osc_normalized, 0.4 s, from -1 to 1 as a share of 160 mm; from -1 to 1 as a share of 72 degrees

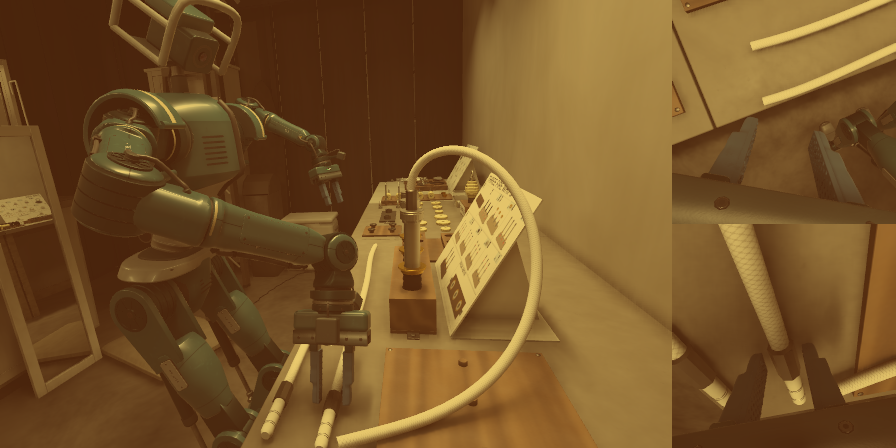R 438 -394 15, 0 -38 -93, 100 0 0, 33. L 292 423 163, 29 -19 -94, -54 -84 1, 48. Base. Camera 562 -882 388, -20 95 -23, 98 19 -7

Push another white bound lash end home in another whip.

[0.000, -0.013, -0.032, 0.000, 0.000, 0.000, 0.39, 0.000, 0.000, 0.000, 0.000, 0.000, 0.000, 0.13, 0.000, 0.000, 0.000]
